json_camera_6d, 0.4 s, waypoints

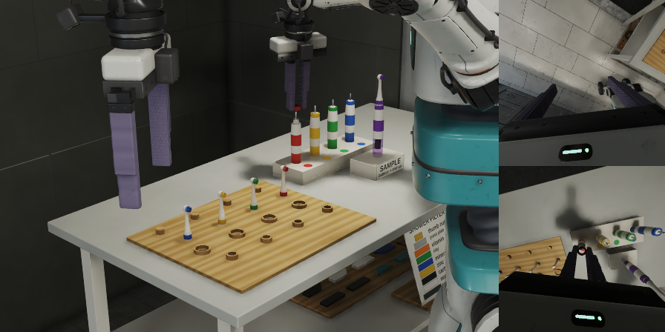R 113 -150 2001, -1 91 41, 91 -17 39, 21. L -127 12 1027, 2 93 36, 17 -36 92, 128. Base. Camera 769, -2 -93 -36
{"right": {"position": [0.113, -0.150, 2.001], "rotation": [-0.423, -0.372, 0.826, 0.906, -0.168, 0.388], "gripper": 0.021}, "left": {"position": [-0.127, 0.012, 1.027], "rotation": [-0.986, -0.039, 0.163, 0.166, -0.358, 0.919], "gripper": 0.128}, "base": [0.000, 0.000, 0.000]}

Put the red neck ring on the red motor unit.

{"right": {"position": [0.113, -0.145, 2.002], "rotation": [-0.422, -0.374, 0.826, 0.907, -0.167, 0.387], "gripper": 0.000}, "left": {"position": [-0.126, 0.012, 1.027], "rotation": [-0.986, -0.039, 0.163, 0.166, -0.358, 0.919], "gripper": 0.128}, "base": [0.000, 0.000, 0.000]}
